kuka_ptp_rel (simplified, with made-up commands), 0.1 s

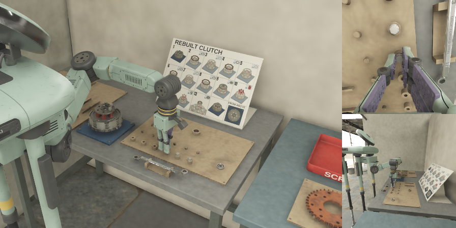R joints -33 106 77 121 70 92 3, 568 -198 34, 0 0 -100, -100 4 0, 10. Torso joints 585. Base. Camera -301 -855 856, 68 50 -53, 61 -79 3

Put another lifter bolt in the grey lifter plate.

PTP_REL {A1 -0.01, A2 0.29, A3 -0.47, A4 -0.28, A5 -0.47, A6 0.33, A7 0.11}
GRIP(7.6)
